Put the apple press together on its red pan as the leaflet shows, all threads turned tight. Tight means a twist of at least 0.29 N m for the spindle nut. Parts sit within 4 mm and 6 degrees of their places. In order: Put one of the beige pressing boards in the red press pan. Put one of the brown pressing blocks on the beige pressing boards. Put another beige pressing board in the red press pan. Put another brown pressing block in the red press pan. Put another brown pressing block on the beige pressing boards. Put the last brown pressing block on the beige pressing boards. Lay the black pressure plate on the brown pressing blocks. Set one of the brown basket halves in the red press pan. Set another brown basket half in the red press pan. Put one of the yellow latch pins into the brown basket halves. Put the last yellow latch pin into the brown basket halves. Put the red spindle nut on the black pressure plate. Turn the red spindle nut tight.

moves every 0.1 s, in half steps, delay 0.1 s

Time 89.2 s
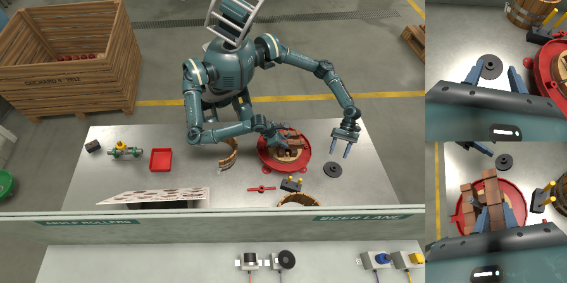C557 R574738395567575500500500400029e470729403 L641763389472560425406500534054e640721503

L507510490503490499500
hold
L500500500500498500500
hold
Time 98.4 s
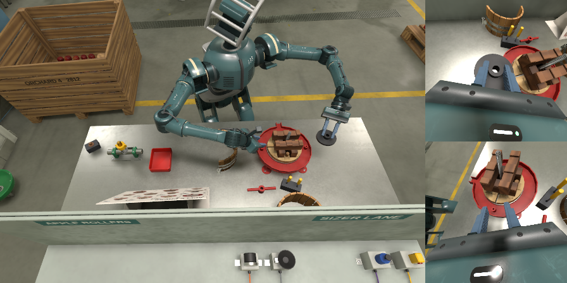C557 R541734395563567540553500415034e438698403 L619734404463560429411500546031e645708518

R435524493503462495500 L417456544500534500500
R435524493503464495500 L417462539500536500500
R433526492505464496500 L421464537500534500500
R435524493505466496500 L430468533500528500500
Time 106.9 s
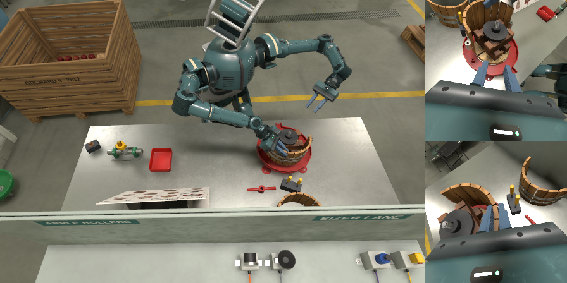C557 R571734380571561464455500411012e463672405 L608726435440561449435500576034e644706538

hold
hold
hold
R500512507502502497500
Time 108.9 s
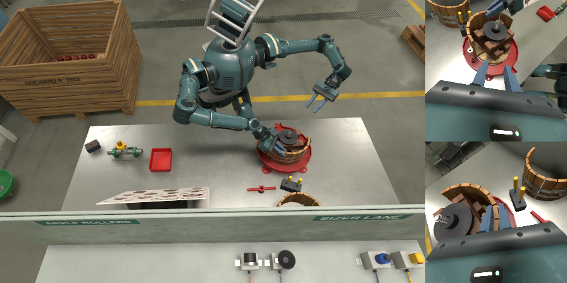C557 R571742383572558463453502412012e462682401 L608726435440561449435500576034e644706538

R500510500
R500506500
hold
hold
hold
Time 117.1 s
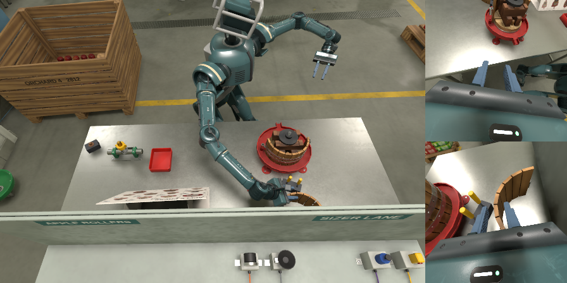C557 R578756340581557515518500402034e487711389 L631726490467561428409500542034e620706598

hold
hold
R500500500500500500466
hold
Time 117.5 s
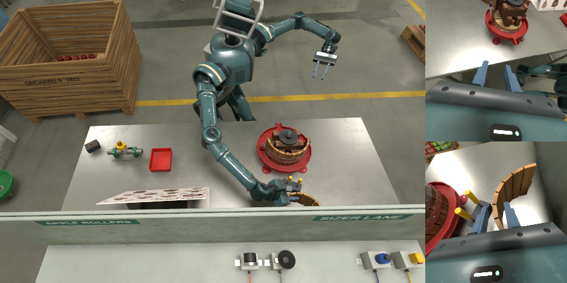C557 R579757340581557514518500402033e487712389 L631726490467561428409500542034e620706598

hold
hold
hold
hold
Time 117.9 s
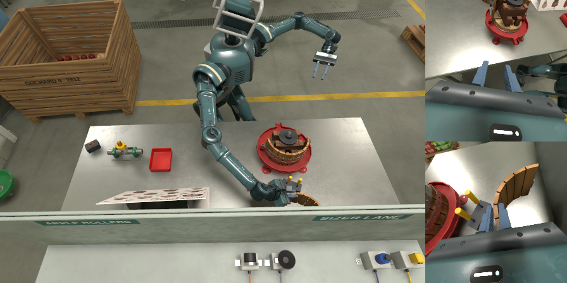C557 R579757340581557514517500402012e487712389 L631726490467561428409500542034e620706598

hold
hold
R498476499
R498452499
R501430498
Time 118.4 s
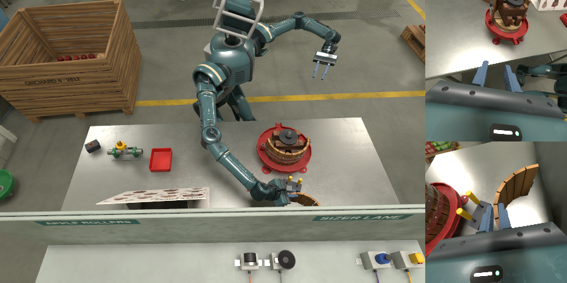C557 R579753340580558514517501402012e486710389 L631726489467561428409500542034e620706598

R502424501
R500414500
R499402502e494454498
R499392502e496450502
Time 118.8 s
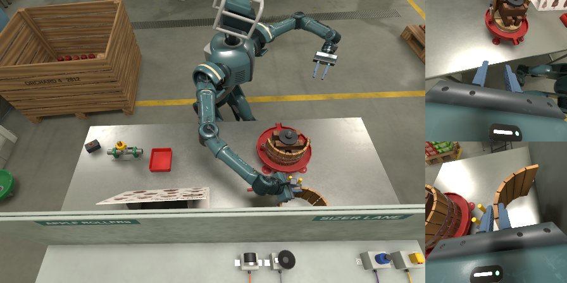C557 R579735340580558515517501402012e485701389 L631726489467561428409500542034e620706598

R500390500e505452503
R502390501e511454505
R502390501e517454506
R501392506e515456510
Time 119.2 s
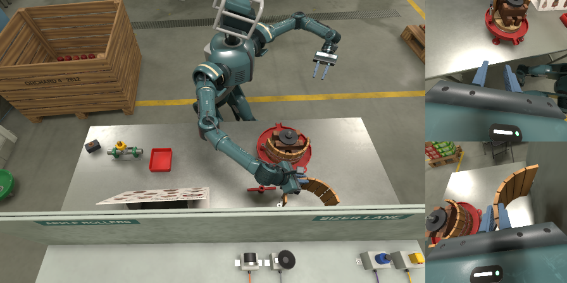C557 R579711340580558515517501402012e487691390 L631726489467561428409500542034e620706598

R501402517e506458509
R499424545
R500448574
R496474593
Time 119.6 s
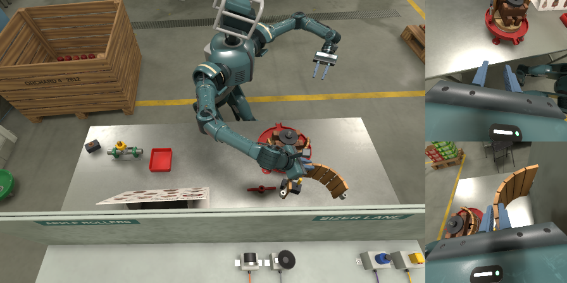C557 R579695350581558514517500401012e482684391 L631726490467561428409500542034e620706598

R497492603
R498500609498498499500
R499498612
R499498612
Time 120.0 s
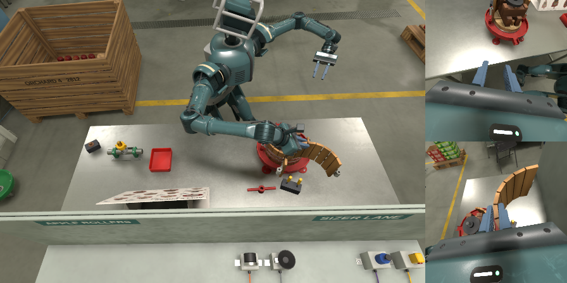C557 R579694372581557514517499401012e468684392 L631726489467561428409500542034e620706598

R500500610500500500500e467490510
R499500612e472488510
R497498610e482486510
R498498609
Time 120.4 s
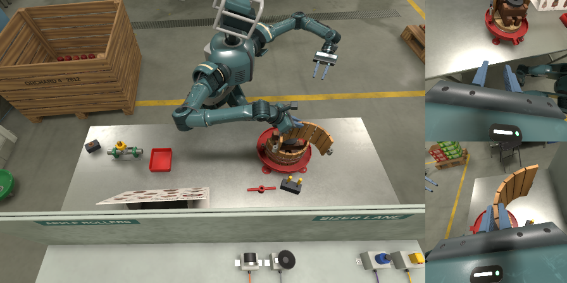C557 R579694397581557513516500401012e462682395 L631726490467561428409500542034e620706598

R498498609500500500500
R498500609
R499500607
R499502604
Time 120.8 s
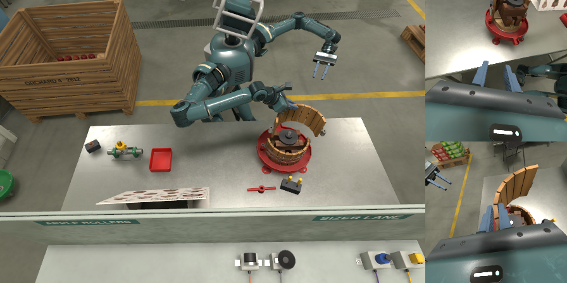C557 R578694420581557513516500401012e462677396 L631726490467561428409500542034e620706598

R498510599500500500500
R499538578e519470508
R500568555
R500590526500500500500
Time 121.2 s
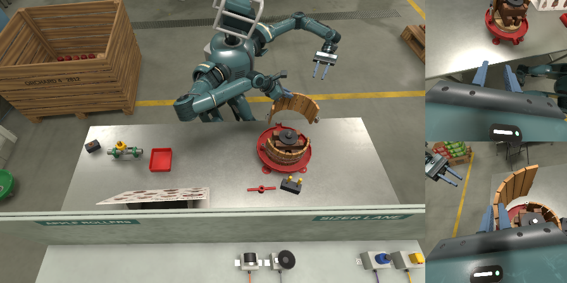C557 R579702438581557513516500401012e467672397 L631726490467561428409500542034e620706598

R497602508
R497600501
R498594499e520538484
R498580499e518532488
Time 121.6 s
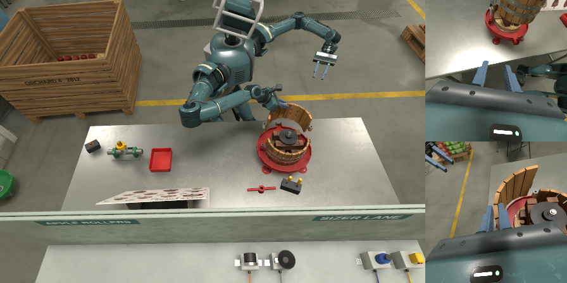C557 R578724439581557513516500401012e471680393 L631726490467561428409500542034e620706598

R498564499e517536489
R500542500e513528492
R500526500
R500510500
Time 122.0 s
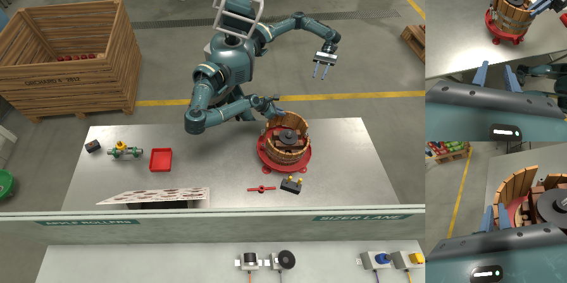C557 R578735439581557513516500401012e473686391 L631726489467561428409500542034e620706598

hold
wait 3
R498498499498500499500
hold
hold
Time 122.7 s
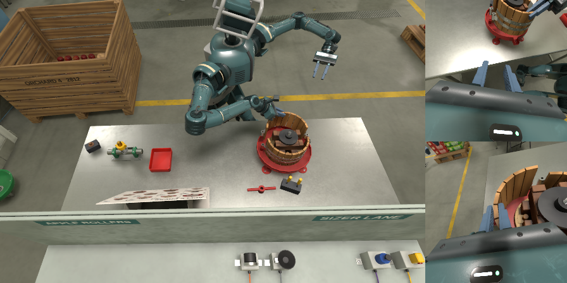C557 R578735439581557513516500401012e473686391 L631726490467561428409500542034e620706598

hold
R500512493497498498500
R501526484494496498500
R501530484
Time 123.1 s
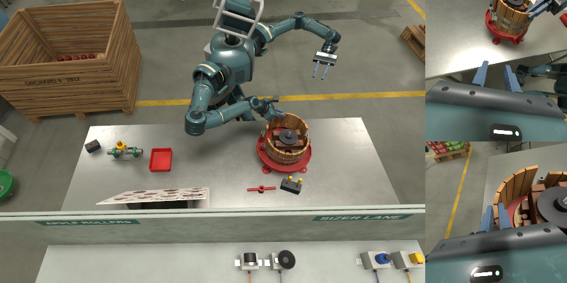C557 R578738437581557513518498402012e473688391 L631726490467561428409500542034e620706598

R500524488497498498500
R500518493497498498500
R499514497
hold
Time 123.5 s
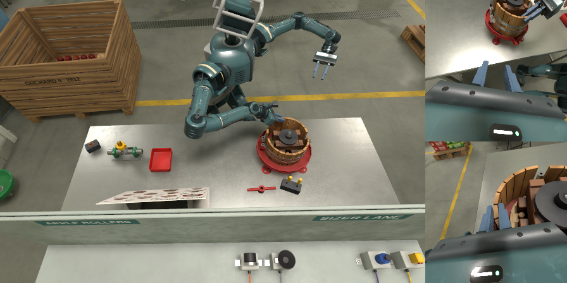C557 R579743435581557513519496402012e472691390 L631726490467561428409500542034e620706598

R500500500
hold
hold
hold
hold
hold
R500502500
hold
R500504500
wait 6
R500502493
R500500486
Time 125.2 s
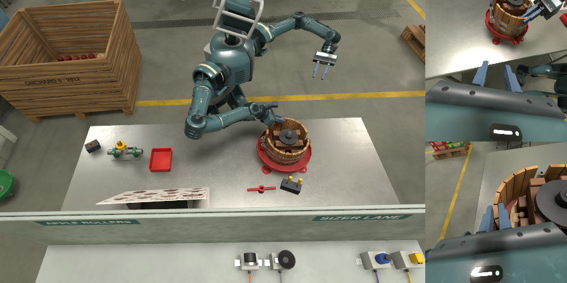C557 R579743435581557513519496402012e472692390 L631726490467561428409500542034e620706598

R500498478
R501498477
R501498484
R500498486e490506501
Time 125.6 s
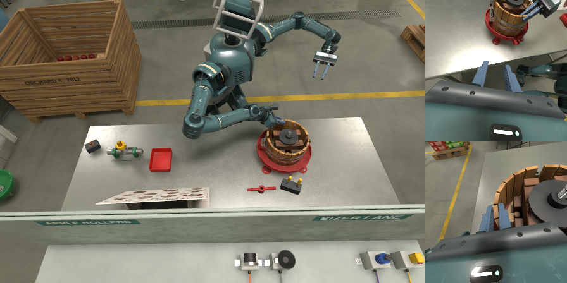C557 R579743432581557513519496402012e470691391 L631726490467561428409500542034e620706598

hold
hold
hold
hold
hold
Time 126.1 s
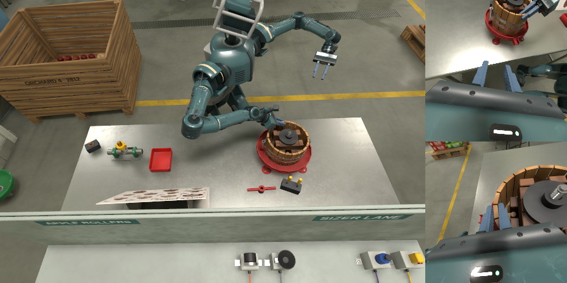C557 R579743430581557513519496402012e469692391 L631726490467561428409500542034e620706598

hold
hold
R500500500500500500513
hold
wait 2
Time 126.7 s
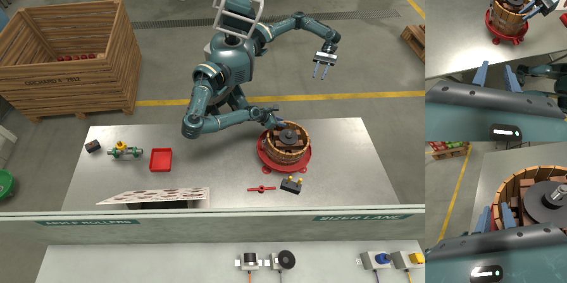C557 R579743430581557513519496402025e469692391 L631726490467561428409500542034e620706598

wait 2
R489478498
R479454496
R472444489
R472448477500502500509e449498517
